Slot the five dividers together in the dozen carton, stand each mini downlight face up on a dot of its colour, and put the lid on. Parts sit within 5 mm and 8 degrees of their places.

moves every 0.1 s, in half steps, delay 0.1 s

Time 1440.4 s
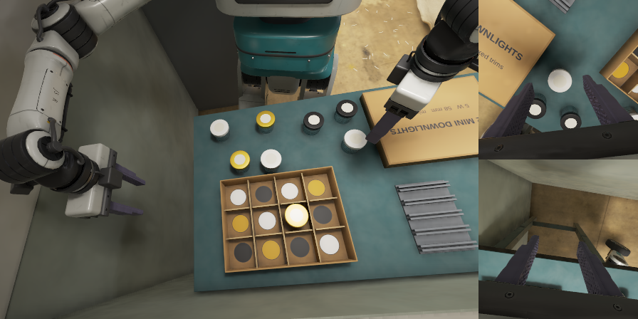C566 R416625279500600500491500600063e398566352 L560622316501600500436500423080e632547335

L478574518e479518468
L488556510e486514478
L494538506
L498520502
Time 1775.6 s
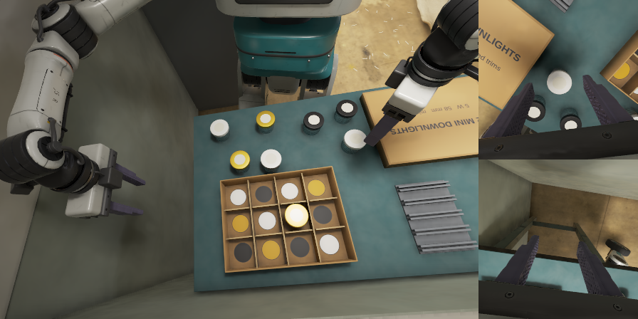C566 R416625279500600500491500600063e398566352 L562619314499600500436499423080e634548337

L518444486
L512464490
L506482494
hold
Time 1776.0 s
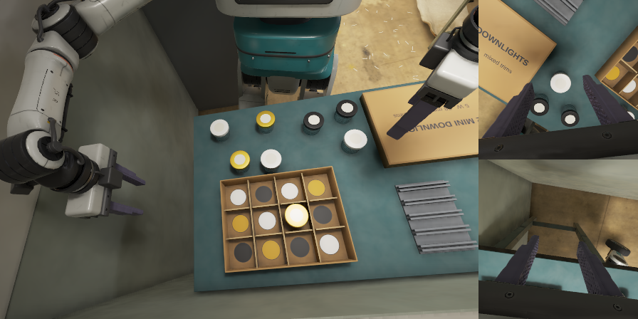C566 R416625279500600500491500600063e398566352 L566606311500600500436499423080e635546341

hold
hold
hold
L494516504
L486534510
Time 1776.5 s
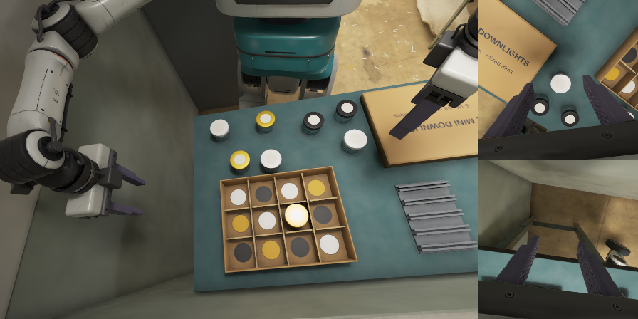C566 R416625279500600500491500600063e398566351 L566606310500600500436500423080e635546340

L478554518
L470570525
L466584529e482502472
L467592531e475502466
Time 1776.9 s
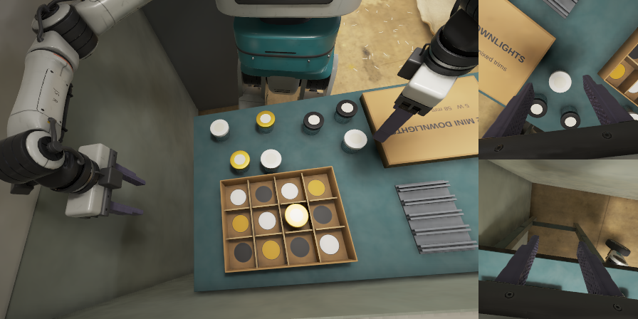C566 R416625279500600500491500600063e398566351 L562617314500600500436500423080e633547337

L472586524
L478574518
L488556510
L494538504
